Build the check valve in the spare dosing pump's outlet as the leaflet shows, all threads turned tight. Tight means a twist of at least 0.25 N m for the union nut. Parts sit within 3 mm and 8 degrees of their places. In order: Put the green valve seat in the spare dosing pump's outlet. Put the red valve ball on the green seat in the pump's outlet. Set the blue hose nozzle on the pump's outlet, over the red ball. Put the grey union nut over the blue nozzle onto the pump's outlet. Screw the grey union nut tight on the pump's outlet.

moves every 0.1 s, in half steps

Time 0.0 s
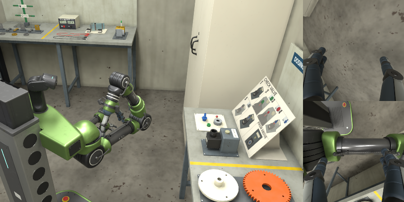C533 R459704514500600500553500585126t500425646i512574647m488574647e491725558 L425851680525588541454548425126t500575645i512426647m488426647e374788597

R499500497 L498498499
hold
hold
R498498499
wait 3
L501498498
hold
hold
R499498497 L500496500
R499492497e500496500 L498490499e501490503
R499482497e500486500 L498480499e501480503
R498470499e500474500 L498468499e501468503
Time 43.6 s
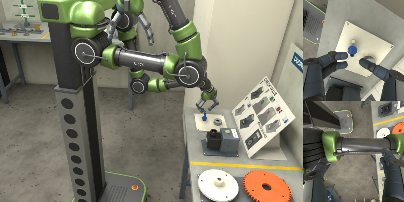C533 R486579478500600500598500481126t500425646i512574647m488574647e538600464 L588721578500600500595500531023t500521629i512480630m488480630e490686594

hold
L497508501
L496518500
L496536500500498500500
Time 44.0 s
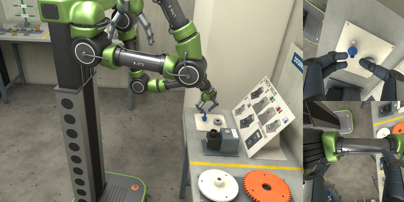C533 R486579478500600500598500481126t500425646i512574647m488574647e538600464 L588722579500600500595500531023t500521629i512480630m488480630e489686595

L497548501
L497550501
L497542501
L497530501
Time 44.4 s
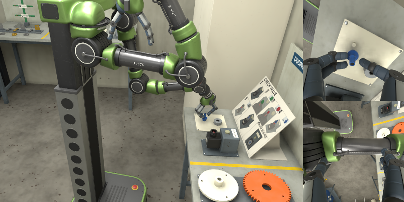C533 R486579478500600500598500481126t500425646i512574647m488574647e538600464 L587730579500600500595500531023t500521629i512480630m488480630e488686595

L497520501
hold
hold
L500500500
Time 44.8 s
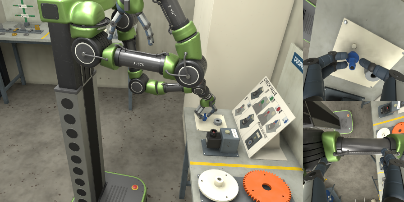C533 R486579478500600500598500481126t500425646i512574647m488574647e538600464 L587732579500600500595500531023t500521629i512480630m488480630e487686595

hold
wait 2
Lt500496500i500504500m500504500
Lt500495500i500505500
Lt500495500i500505500m500505500
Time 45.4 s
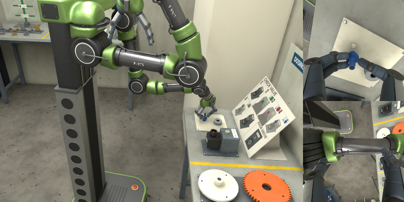C533 R486579478500600500598500481126t500425646i512574647m488574647e538600464 L588732579500600500595500531016t500517629i512483630m488483630e488686595

Lt500495500i500505500m500505500
Lt500495500i500505500m500505500
Lt500495500i500505500m500505500
Lt500495500i500505500m500505500
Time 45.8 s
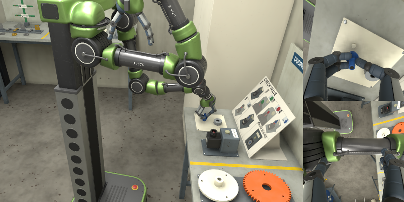C533 R486579478500600500598500481126t500425646i512574647m488574647e538600464 L588732579500600500595500531006t500512630i512488631m488489630e488686595

Lt500501500i500500499m500505500
Lt500498498i500501499m500500499
L497500501m500500499
L497498501t500496498
